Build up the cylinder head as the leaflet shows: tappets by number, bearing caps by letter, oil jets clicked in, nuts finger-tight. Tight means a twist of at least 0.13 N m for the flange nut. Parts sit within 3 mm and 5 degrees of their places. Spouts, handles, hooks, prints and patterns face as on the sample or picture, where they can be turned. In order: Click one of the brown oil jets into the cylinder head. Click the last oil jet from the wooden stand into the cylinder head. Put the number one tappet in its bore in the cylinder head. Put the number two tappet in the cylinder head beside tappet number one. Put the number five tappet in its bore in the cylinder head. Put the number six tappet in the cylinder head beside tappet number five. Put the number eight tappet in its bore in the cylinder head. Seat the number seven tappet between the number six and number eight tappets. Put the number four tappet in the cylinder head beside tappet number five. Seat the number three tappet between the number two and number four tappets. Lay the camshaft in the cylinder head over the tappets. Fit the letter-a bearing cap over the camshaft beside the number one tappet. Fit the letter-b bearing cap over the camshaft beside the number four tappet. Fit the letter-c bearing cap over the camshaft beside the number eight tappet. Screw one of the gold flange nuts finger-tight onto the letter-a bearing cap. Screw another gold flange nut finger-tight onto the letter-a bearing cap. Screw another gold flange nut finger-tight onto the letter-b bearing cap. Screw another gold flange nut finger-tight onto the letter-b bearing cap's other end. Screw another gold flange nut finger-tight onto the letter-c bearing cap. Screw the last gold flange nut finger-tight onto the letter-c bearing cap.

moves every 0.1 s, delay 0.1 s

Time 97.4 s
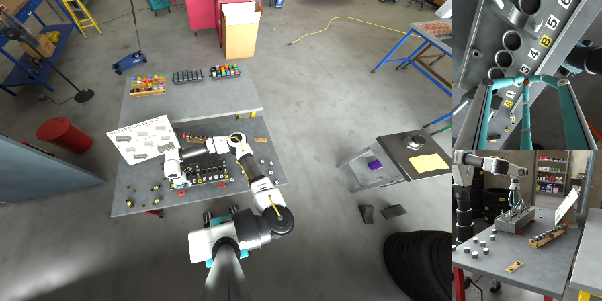C563 R433754318499600501518501402012t500486700i511504699m488504699e517668346

hold
R500499496
R500499496
hold
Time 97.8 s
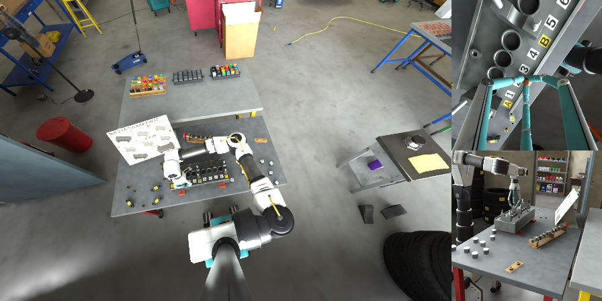C563 R434754318500600501518501402012t500486700i511504699m488505699e517667346

R499499497
hold
hold
Rt500505499
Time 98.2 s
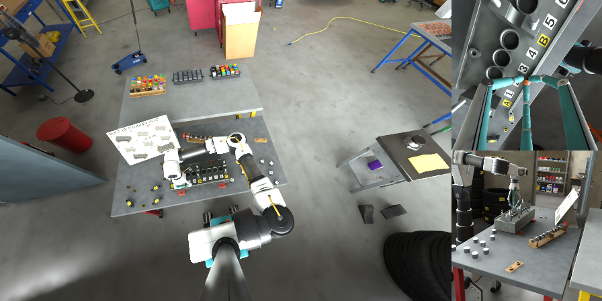C563 R434754317500600501518501402012t500486701i510505699m489505699e516667346

hold
Rt500506499
Rt500506498
hold
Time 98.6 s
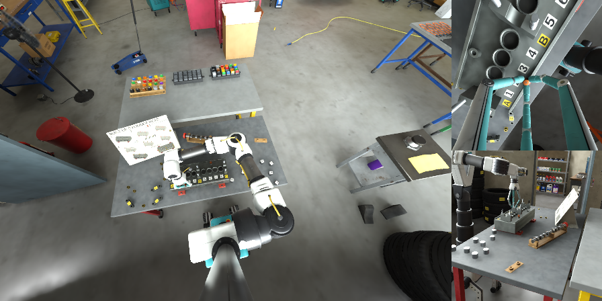C563 R434754317500600501518501402011t500487701i510506699m489506699e516667346

Rt500506498
Ri496497499
hold
hold
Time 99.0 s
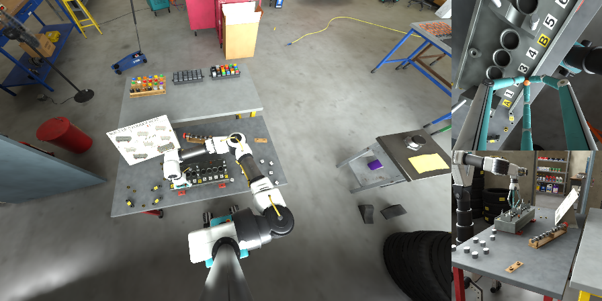C563 R434754317500600501518501402011t500488700i510506699m489506699e516667346

Ri495497498m503498499
Rt500510497i490494496m508495497
R500499498t500513495i485492494m513492495
R500497498i486492494
